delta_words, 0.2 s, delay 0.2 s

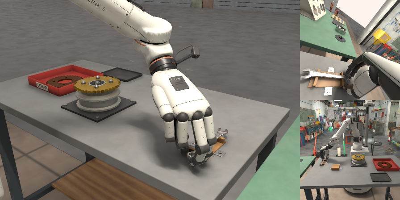R 91 381 588, 5 100 -6, 41 -8 -91, 35, tips 20 38 177, 34 95 178, 9 94 178, -14 57 90, -31 56 80. Base. Camera 409, -1 39 92, 100 1 0

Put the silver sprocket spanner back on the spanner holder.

R left 4 up 65 near 5 tipaway 0 close 1t501500500i500500500m500500500r500500503l500500503 B500500500
